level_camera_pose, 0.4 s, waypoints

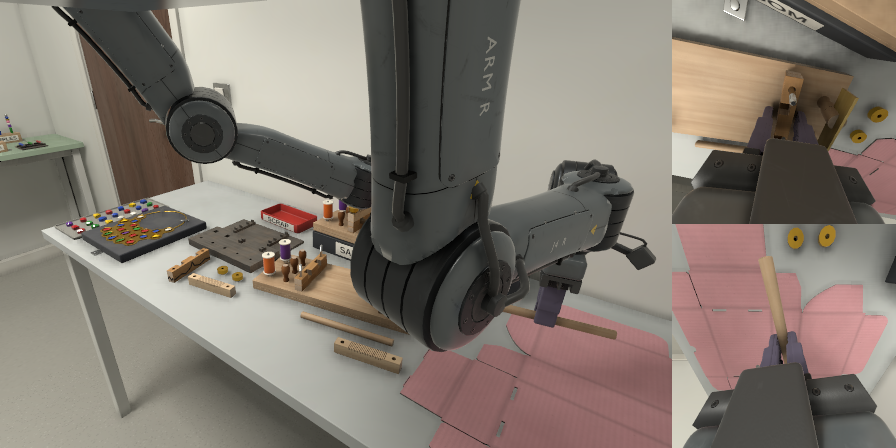R 332 379 488, 0 100 0, 42 0 91, 13. L 120 458 667, 0 100 0, 91 0 -42, 32. Base. Camera 503, 0 42 91, 100 -1 0
R583595372500600500542500591013 L530615417500600500591500458032 B500500500

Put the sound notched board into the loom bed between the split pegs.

R583595372500600500542500591000 L530603417500600500590500457032
